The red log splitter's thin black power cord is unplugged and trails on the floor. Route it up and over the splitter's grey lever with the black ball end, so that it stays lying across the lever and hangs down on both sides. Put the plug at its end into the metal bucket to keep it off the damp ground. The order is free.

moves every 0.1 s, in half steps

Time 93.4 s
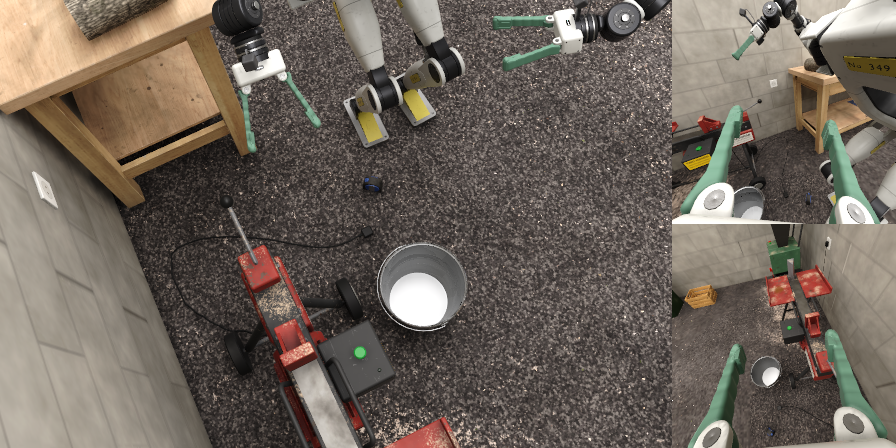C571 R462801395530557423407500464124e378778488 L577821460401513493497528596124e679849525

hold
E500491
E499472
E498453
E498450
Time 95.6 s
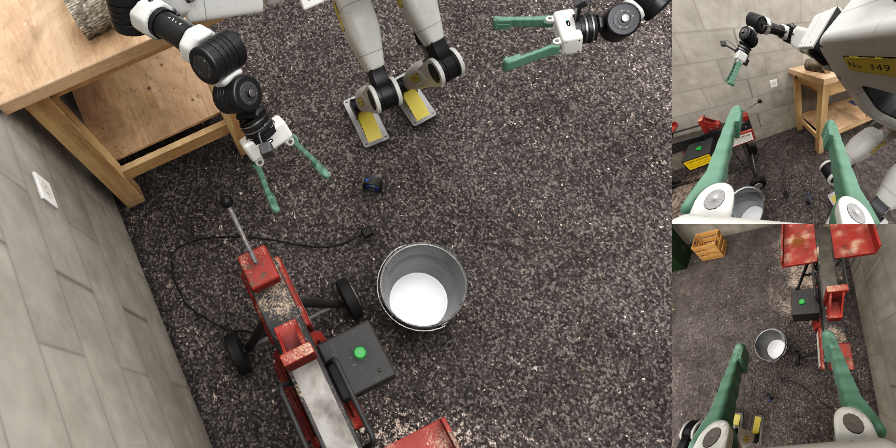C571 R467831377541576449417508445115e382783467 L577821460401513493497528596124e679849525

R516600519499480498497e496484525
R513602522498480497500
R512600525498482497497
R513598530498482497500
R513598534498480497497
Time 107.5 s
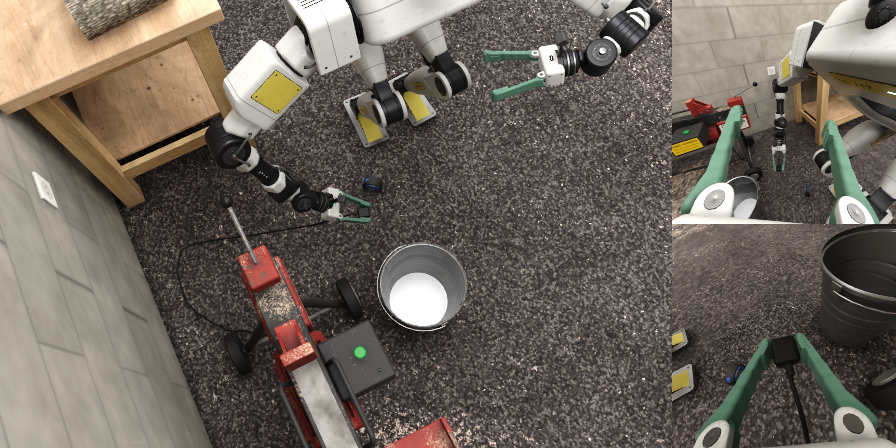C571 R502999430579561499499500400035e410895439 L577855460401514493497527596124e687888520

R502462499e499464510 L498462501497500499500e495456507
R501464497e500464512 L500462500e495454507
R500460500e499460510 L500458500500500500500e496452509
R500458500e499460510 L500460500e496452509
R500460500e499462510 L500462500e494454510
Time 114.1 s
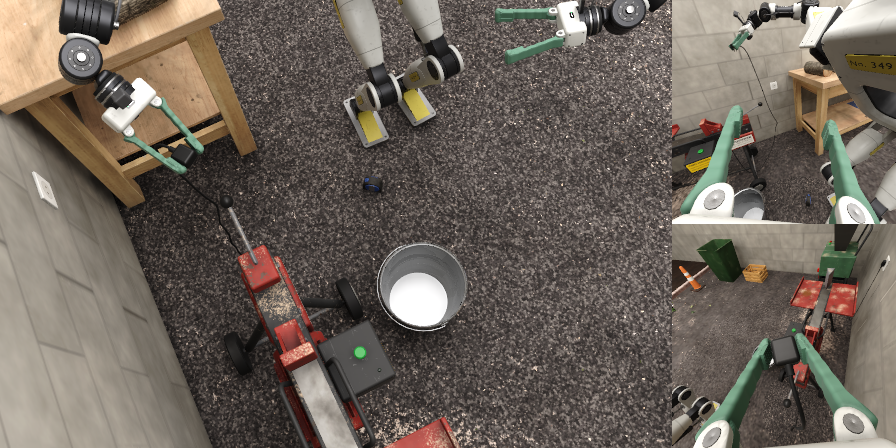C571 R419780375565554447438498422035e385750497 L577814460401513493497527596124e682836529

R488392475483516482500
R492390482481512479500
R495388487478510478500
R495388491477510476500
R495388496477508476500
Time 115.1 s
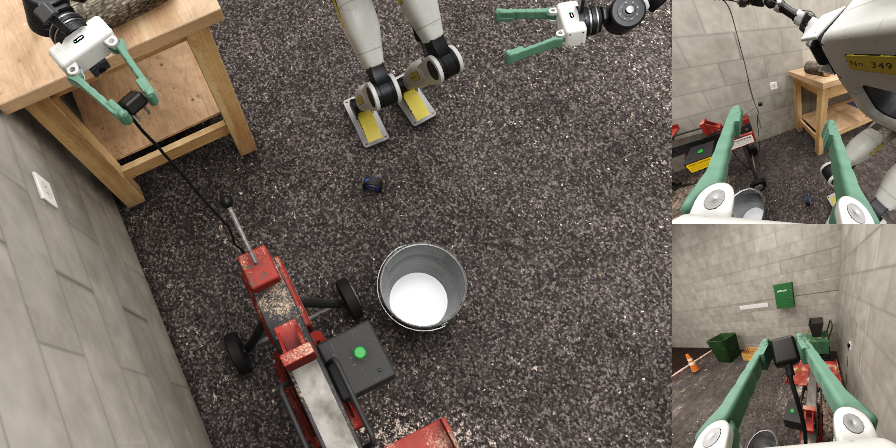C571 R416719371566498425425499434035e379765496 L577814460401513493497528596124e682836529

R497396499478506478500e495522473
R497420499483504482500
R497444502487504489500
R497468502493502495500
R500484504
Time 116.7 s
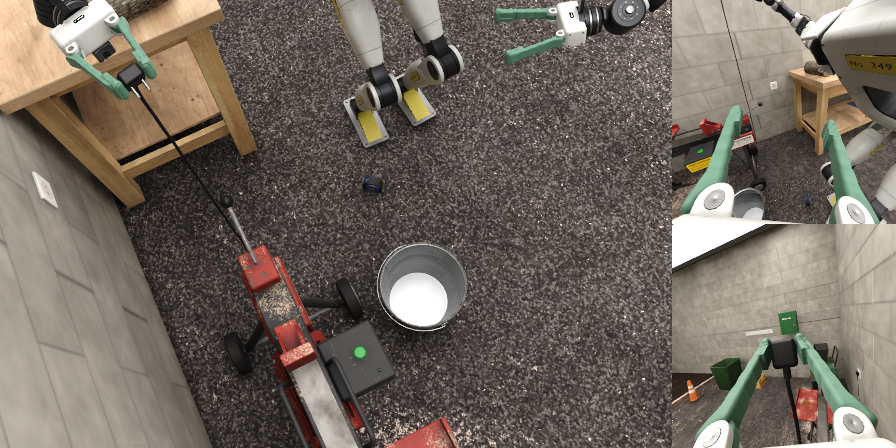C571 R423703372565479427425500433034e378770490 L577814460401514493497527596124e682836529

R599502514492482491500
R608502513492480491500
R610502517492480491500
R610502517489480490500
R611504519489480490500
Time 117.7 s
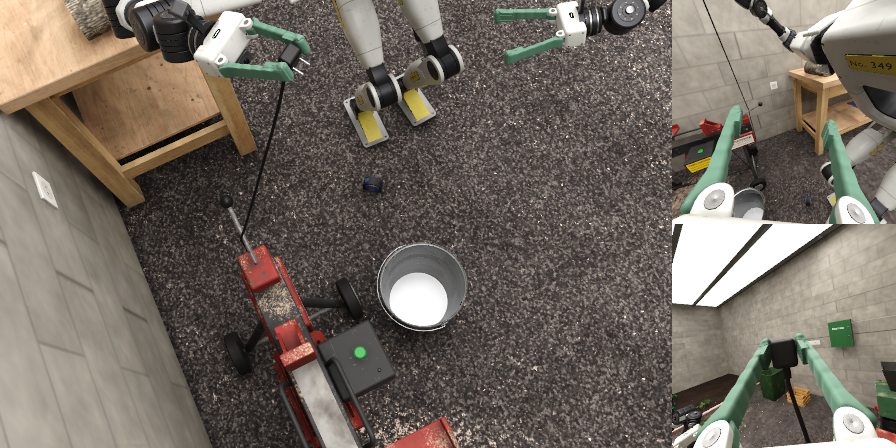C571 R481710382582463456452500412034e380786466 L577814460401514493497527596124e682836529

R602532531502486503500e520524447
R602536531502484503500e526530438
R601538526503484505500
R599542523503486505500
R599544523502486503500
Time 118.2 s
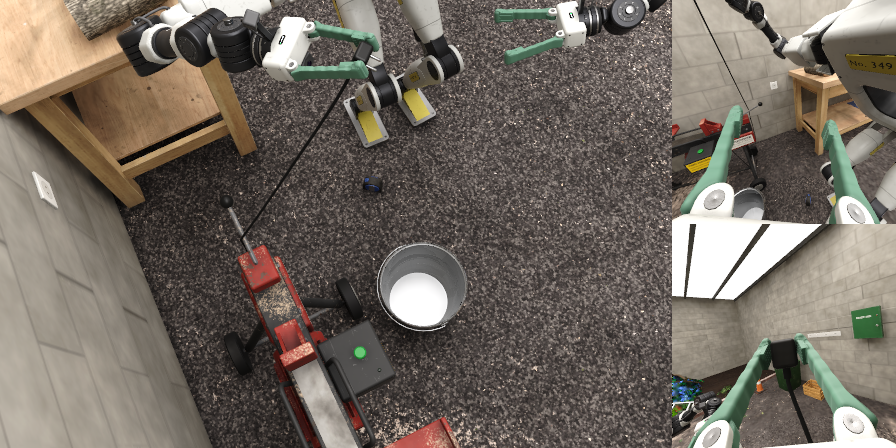C571 R508721389588467467465500406034e388794449 L577814460401514493497527596124e682836529

R598548521502486503500e544528437
R597550520500486504500e546528440
R595552521500486504500
R594556519503486505500
R591560516503486505500
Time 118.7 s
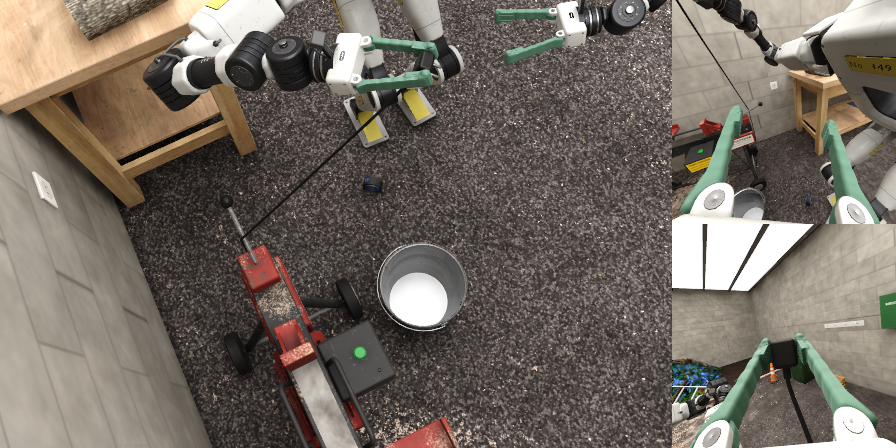C571 R533736394594472479478500403034e401803433 L577814460401514493497527596124e682836529

R589562517502486503500
R586566517502486503500
R585570515500486504500
R584572513501488506500
R583576512501490506500
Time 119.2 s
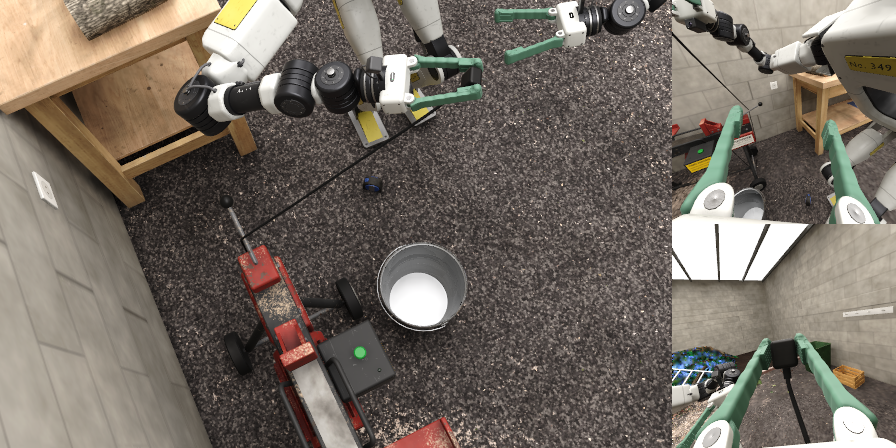C571 R555756398597477490490500401034e416813423 L577814460401514493497527596124e682836529

R579578509502494508500
R576580507502498508500
R572584504502502511500
R571588502501504513500e545526485
R568592502503508517500e546522487
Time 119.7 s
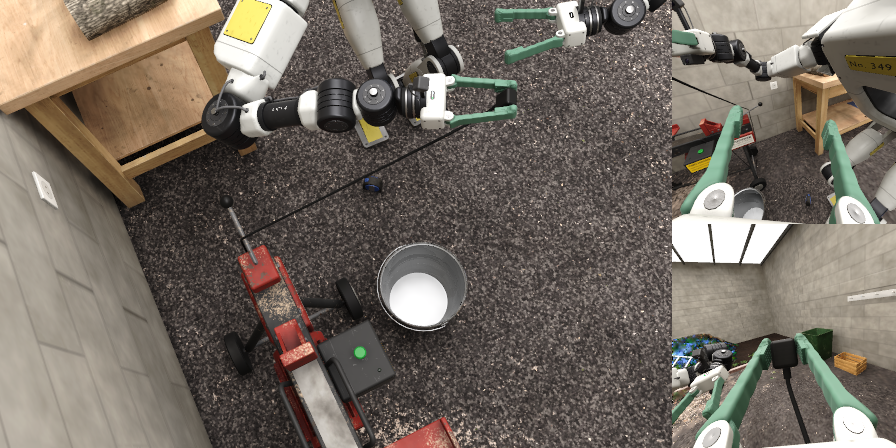C571 R574779399599487490490500400034e429822417 L577814460401514493497528596124e682836529

R564594502503510517500e542524489
R560598504503510517500
R556600504505510516500
R552602506505510516500
R550604506503510517500
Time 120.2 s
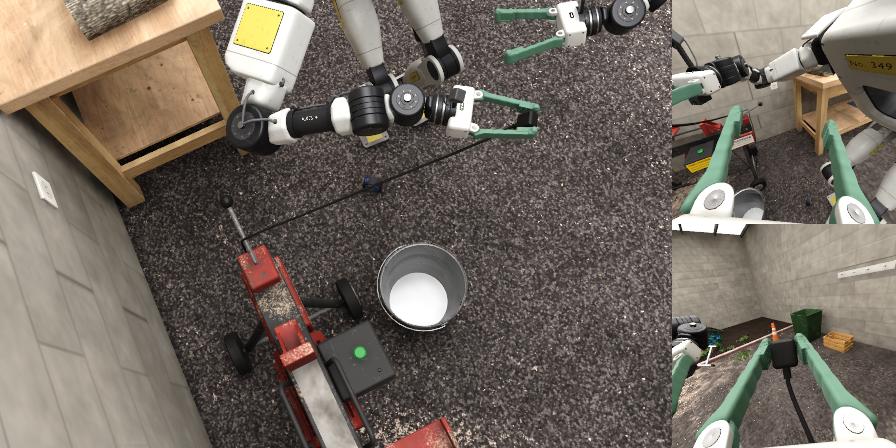C571 R589805401598502482482500402034e441830415 L577814460401514493497527596124e682836529

R546606503503508517500
R543606503505508516500
R538608501505510516500e537538508
R535610500505510516500e534536510
R531612501506510518500e533538513
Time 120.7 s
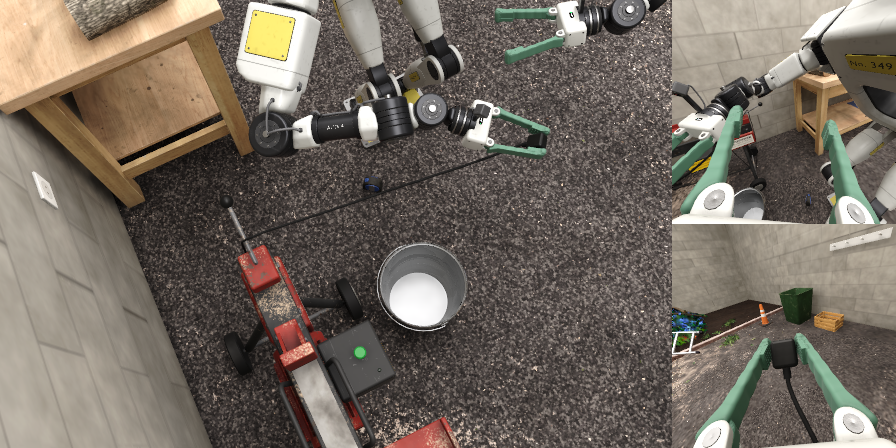C571 R600833402595517474474500403034e451840417 L577814460401514493497528596124e682836529

R529612502506510518500e534540515
R523608500506510515500e531540517
R521600500505510513500e526536517
R514578501504508511500e521526513
R510554501502504508500e517518509
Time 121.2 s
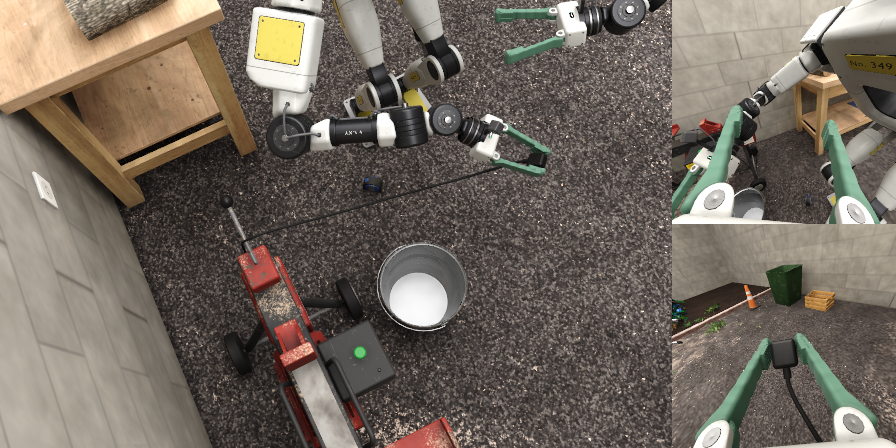C571 R606858402590530469467501406034e459849421 L577814460401514493497527596124e682836529

R505528501500502504500e509510504
Re504502502
hold
hold
hold
hold
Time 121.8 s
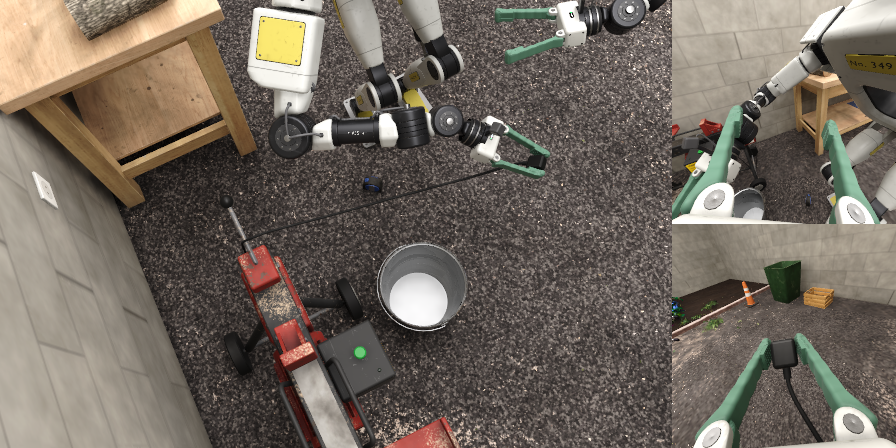C571 R606860402589532468466500406034e460850422 L577814460401513493497527596124e682836529

hold
R502502499 L500502500
R502512499e503518501 L500510500e503512501
R501522502502500499500e503532501 L502522499e504524500
R501532502e503544501 L502530499e503532498
R502536499e503550501 L502534499e505540497
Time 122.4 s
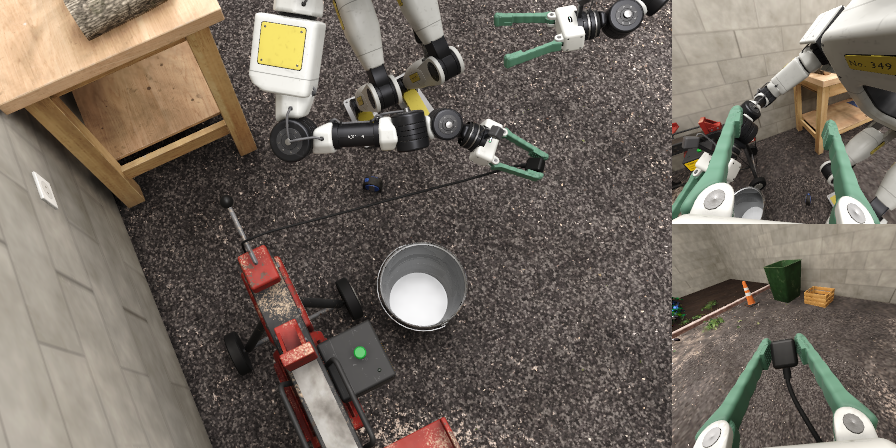C571 R606865402589532468466501406034e460856422 L577818460401513493497527596124e683840529

R502546499e503556501 L500544500e505548497
R502552499e503560501 L499552498501500502500e504552500
R502552499e503560501 L501554497e506552499
R500546500e503556498 L502546499e506550494
R500544500e502554496 L500542500e505548493
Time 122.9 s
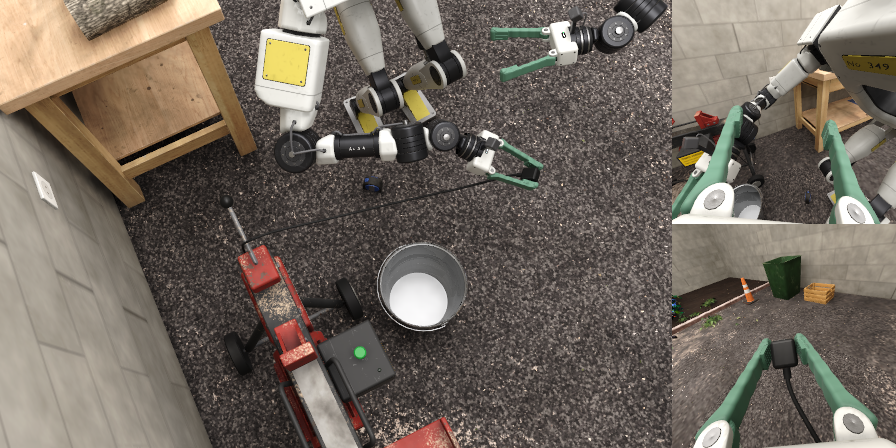C571 R606879402589532468466501406034e460872422 L577832459401513493497527596124e684854528

R500540500e504552495 L500540500e505548493
R502538499e506552494 L500540500e505548493
R502540499e506552494 L500542500e505548493
R500540500e506552494 L500540500e505548493
R500538500e505552493 L500536500e506548490
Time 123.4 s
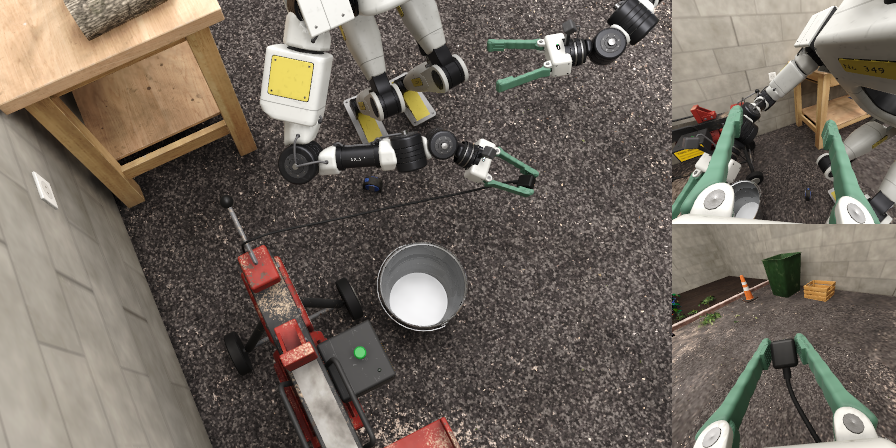C571 R606890402589532468466501406034e461886420 L577843459401513493497527596124e686867526

R500540500e505554493 L500540500e506548490
R502542499e506556494 L500544500e507550491
R502542499e506556494 L500544500e505552493
R501542502e506554494 L501542502e504550491
R501538502e506552494 L501538502e506548490
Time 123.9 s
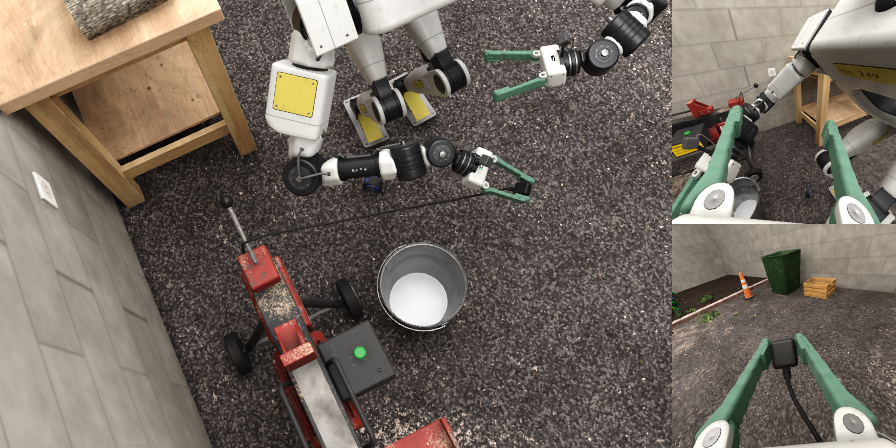C571 R606902402589532468466501406034e462901418 L577855459401513493497527596124e687881524

R500536500e506552494 L500536500e506546490
R500540500e505552497 L500540500e504548491
R502538499e505550497 L500540500e505546493
R502536499e506550499 L498540501e505544493
R501538502e504550500 L499540503499500498500e504542495
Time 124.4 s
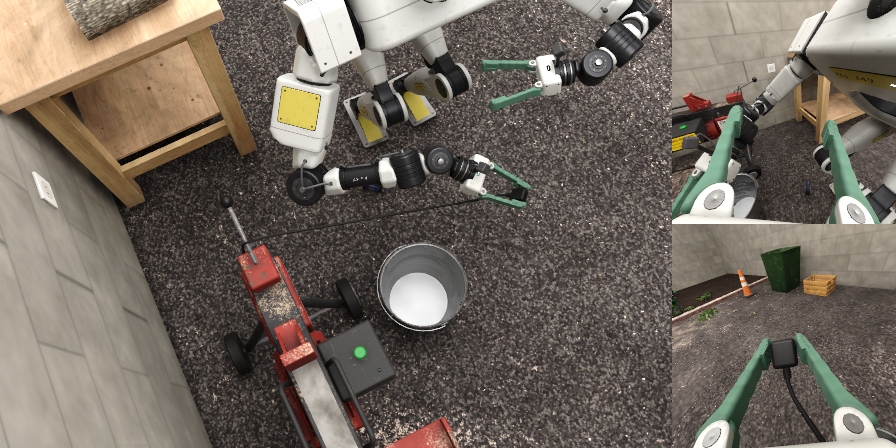C571 R606912401589532468466501406034e463915417 L577866459401513493497527596124e689894522

R501540502e502548503 L501540502e502542496
R501536502e502546503 L500538500e503538498
R503536501e503544505 L498536501e502536499
R502534499e501540506 L499534503e502534499
R500526500e501534506 L501528502e500528500
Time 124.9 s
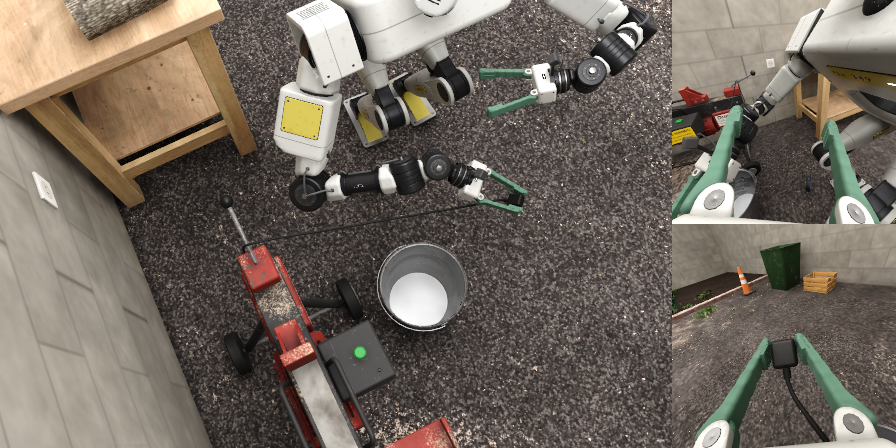C571 R606922402589532468467501406034e463926417 L577876460401513493497527596124e689904521

R501520502e502526511 L500520500e500518500
R503512501e501520513 L500510500
R502506499e501510509
Re500504504 L500502500
R503502501
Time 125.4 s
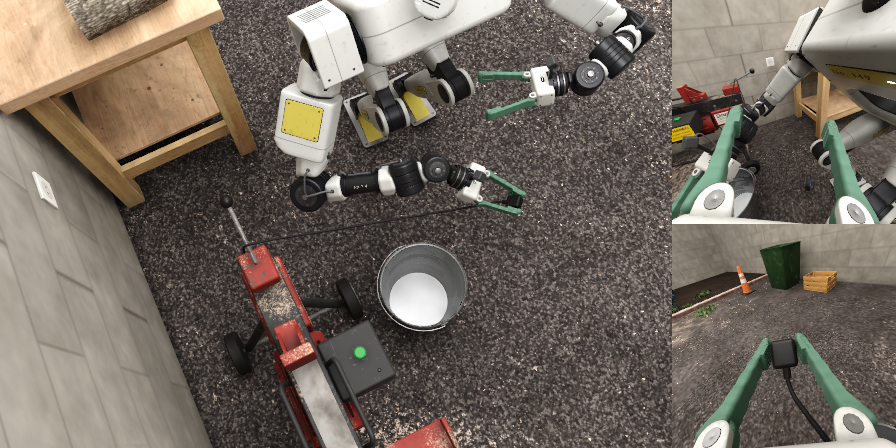C571 R606925402589532468467501406034e463930418 L577879460401514493497527596124e689907521

R503502501
hold
hold
R501514486500504500500
R501530467503506501500
R500546444505510501500
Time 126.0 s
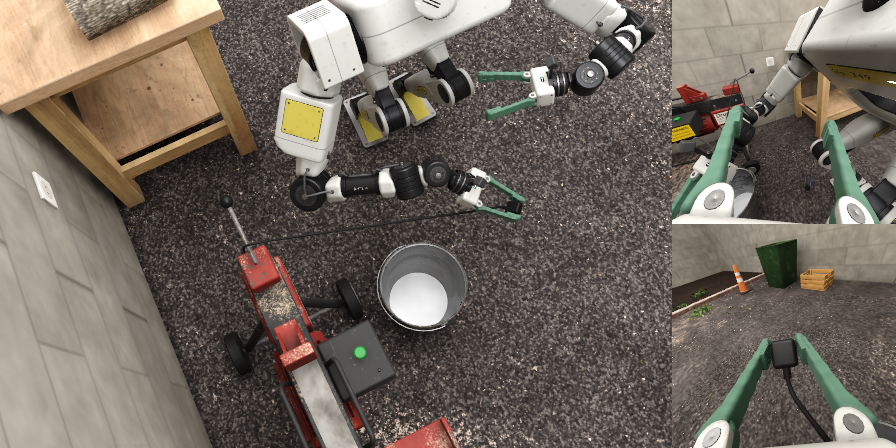C571 R606929397588533466464501407034e463930419 L577879460401514493497527596124e689907521

R497560428506514503500
R495570420507514505500
R493572416507514505500
R488572417507516505500
R485572419507516505500
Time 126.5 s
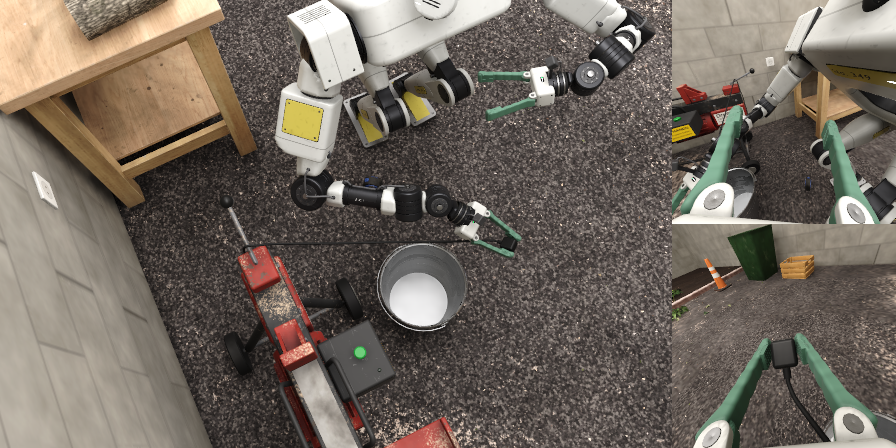C571 R603947375582540458452506412034e463931420 L577879460401514493497527596124e689907521

R481572421507516505500
R478572423507516505500
R473576430507516508500
R466578439508514509500
R462582455510512513500
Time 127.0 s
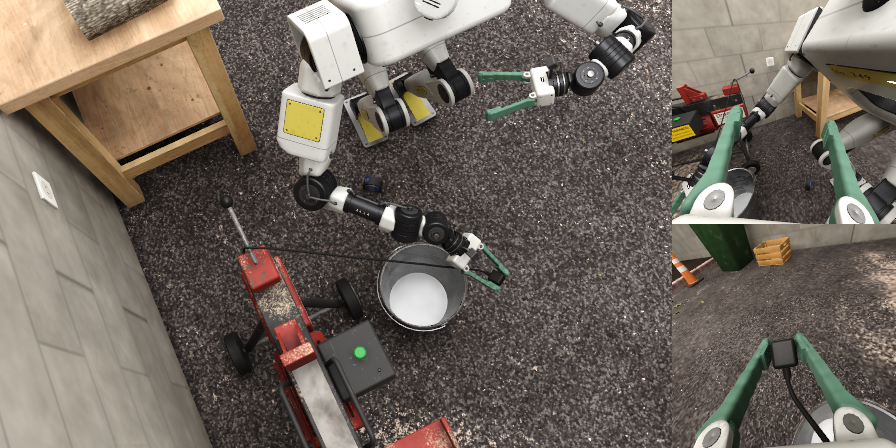C571 R595968357573549452441508419034e465932420 L577879460401514493497527596124e689907521

R457588474510510517500
R455590494509508520500
R452588505510506522500
R449584511513504522500
R450582513513502522500
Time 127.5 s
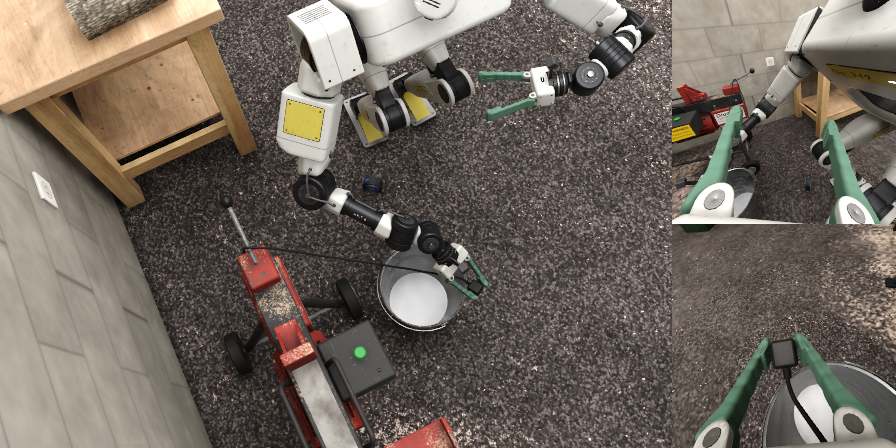C571 R583990357559567455436504423034e465932421 L577879460401514493497527596124e689907521

R449578511512502521500
R449572511511504519500
R449568511511502519500
R449566511511502519500
R450562510513502518500
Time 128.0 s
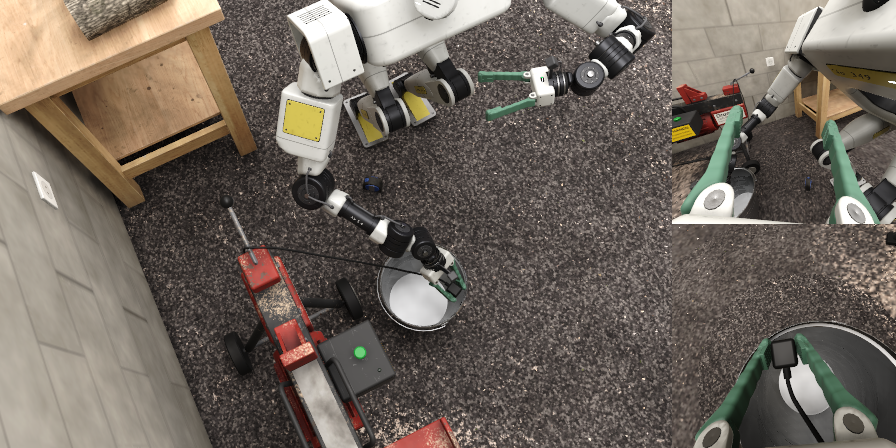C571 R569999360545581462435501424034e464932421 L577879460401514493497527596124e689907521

R453558511512502516500
R454558508511502515500
R454558508511502515500
R455554510511502515500
R457548509511502515500
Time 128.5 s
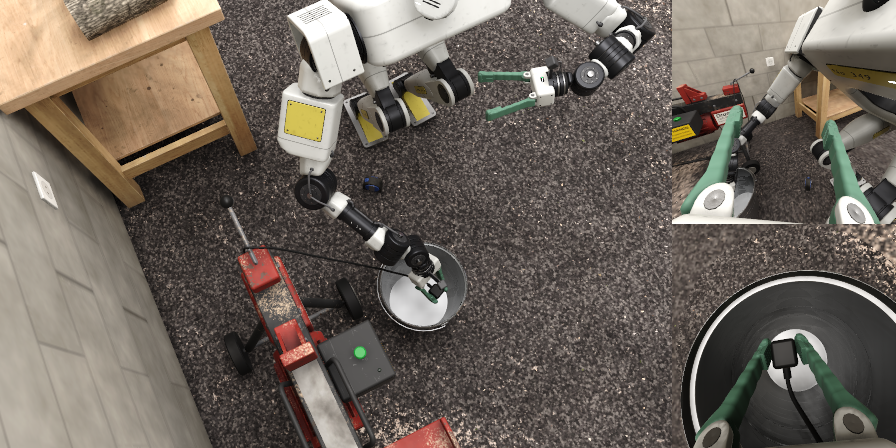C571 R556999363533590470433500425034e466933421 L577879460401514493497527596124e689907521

R458546508511500515500
R458544508510500513500
R458542508510502513500
R458540508510502513500
R460538507509500511500
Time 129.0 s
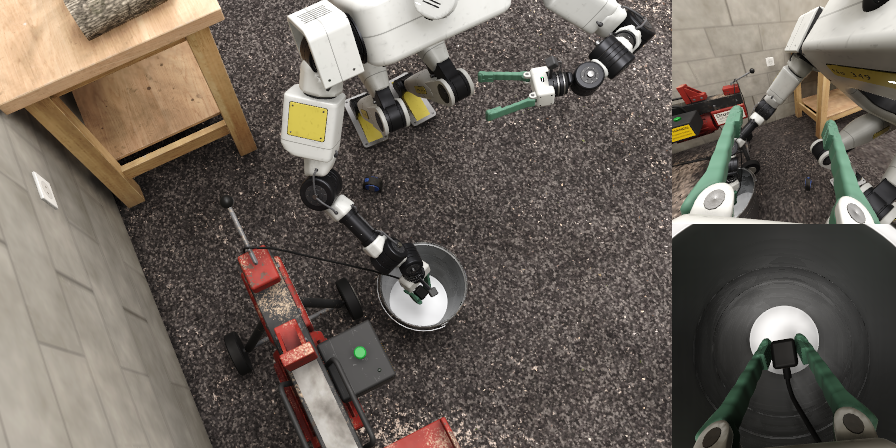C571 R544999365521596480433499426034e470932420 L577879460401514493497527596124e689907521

R460538507509500511500
R458536508509502511500
R457536506509502511500
R462532506508500509500
R468528505508500509500
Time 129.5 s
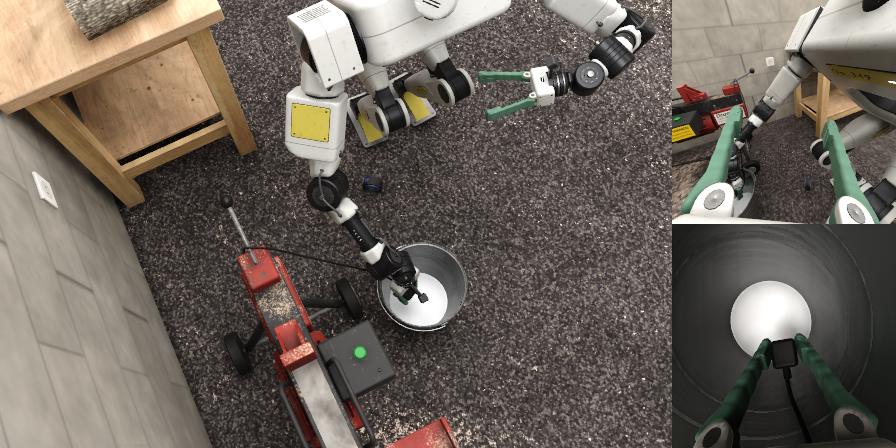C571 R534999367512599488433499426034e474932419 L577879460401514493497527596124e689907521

R477520504506500506500
hold
hold
hold
R500502500500500500528
hold
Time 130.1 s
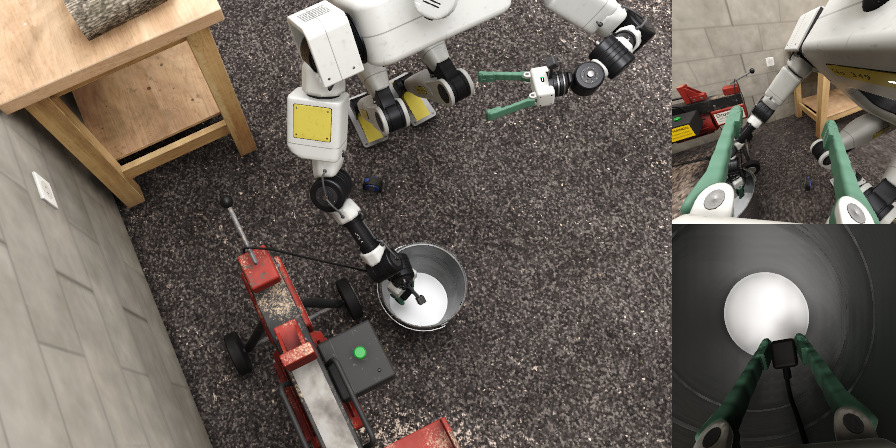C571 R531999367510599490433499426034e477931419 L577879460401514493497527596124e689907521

hold
hold
hold
hold
hold
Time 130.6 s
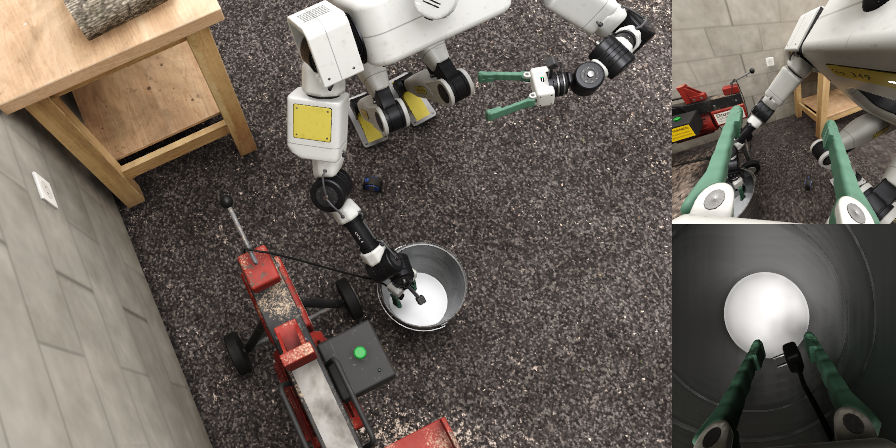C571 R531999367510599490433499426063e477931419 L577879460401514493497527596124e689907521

R503484501497500499500
R507460505495500496500e456506507
R510440508494500494500
R512426509494500494505
R514418512492500491500
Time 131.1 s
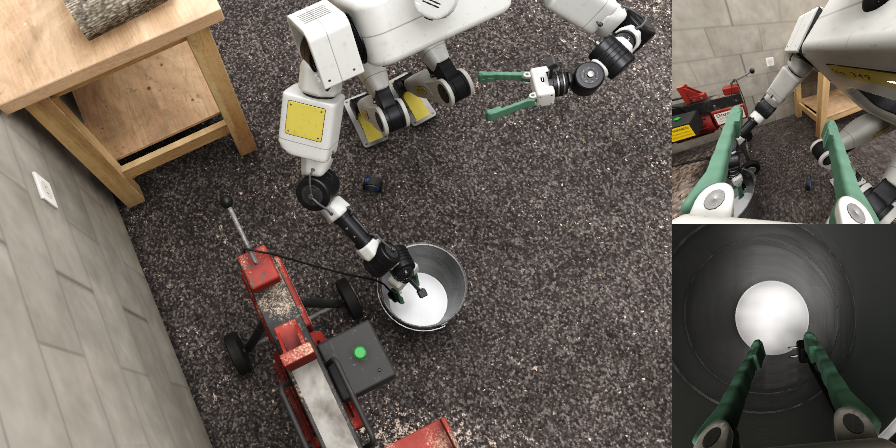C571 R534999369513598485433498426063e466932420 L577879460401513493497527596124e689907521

R513416518490500487515
R511416523486500485500
R513416527483500482517
R511420531478500478500
R509426534477500476520
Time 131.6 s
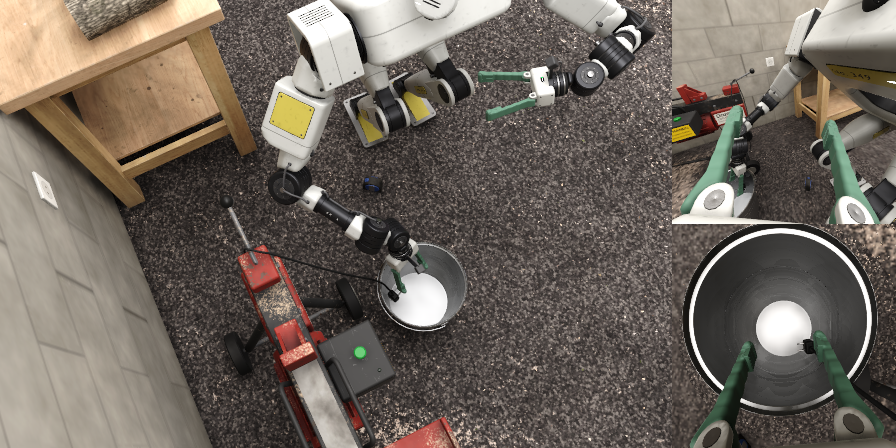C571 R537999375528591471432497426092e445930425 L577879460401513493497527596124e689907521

R507430535476498475500
R508430537475498473519e415488550
R507432535475500473500
R506434534476500475512
R503446528481500479500
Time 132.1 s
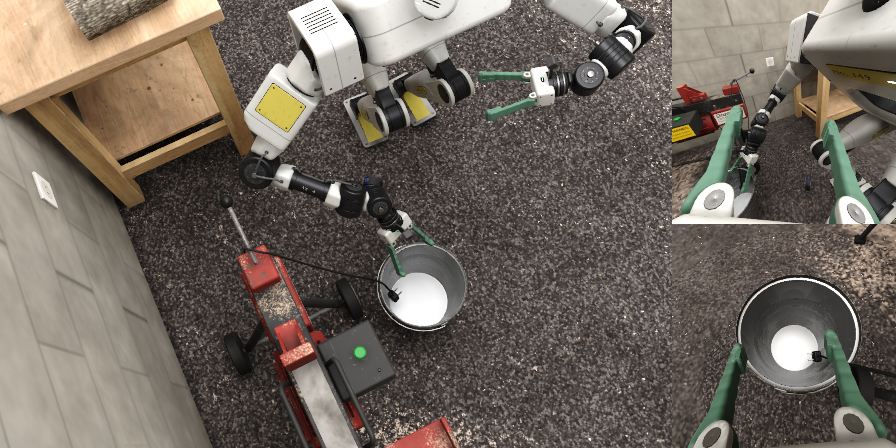C571 R539996384545576454432496427121e424927437 L577879460401513493497527596124e689907521

R502460520484500484500
R502478511489500490500
hold
hold
hold
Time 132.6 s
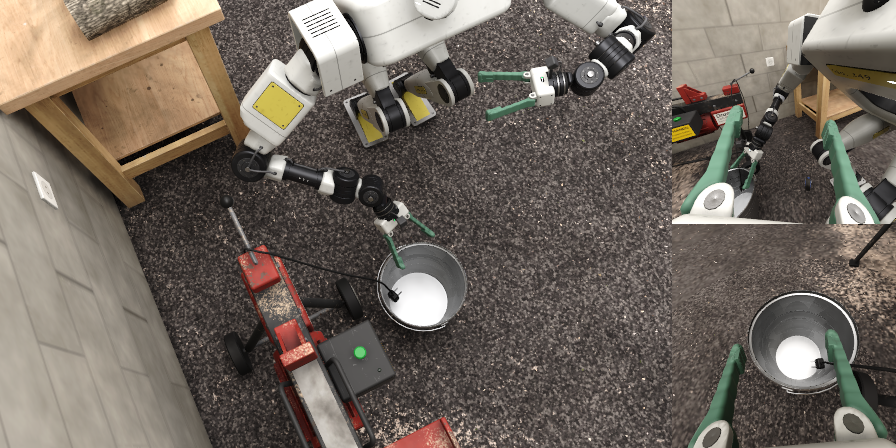C571 R539988388553567447432496427124e420926442 L577879460401514493497527596124e689907521

R500500500
hold
R499500498
hold
hold
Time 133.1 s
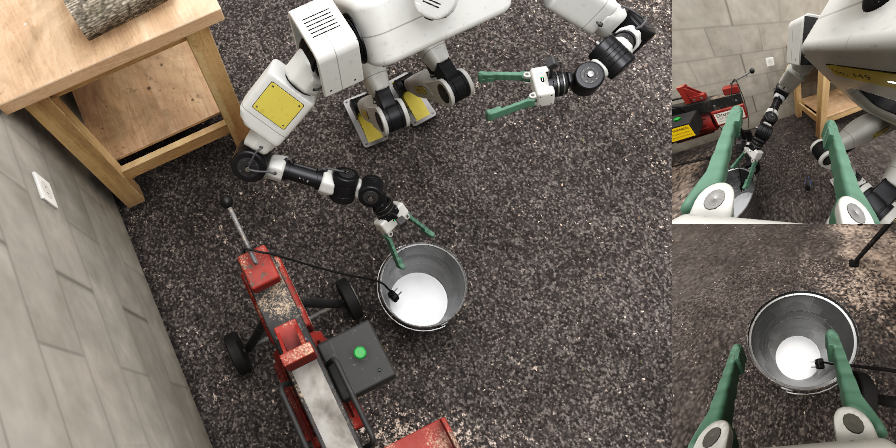C571 R539988388553567447432496427124e420926442 L577879460401514493497527596124e689907521

hold
hold
hold
hold
hold
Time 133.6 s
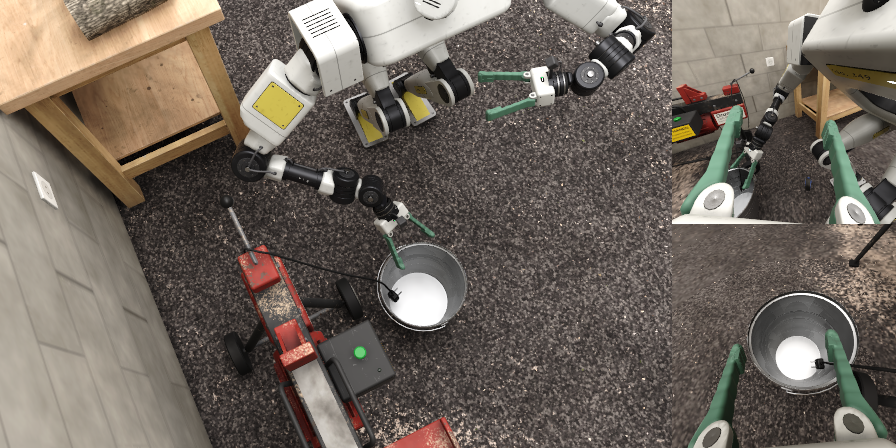C571 R539988388553567447432496427124e420926442 L577879460401514493497527596124e689907521

done
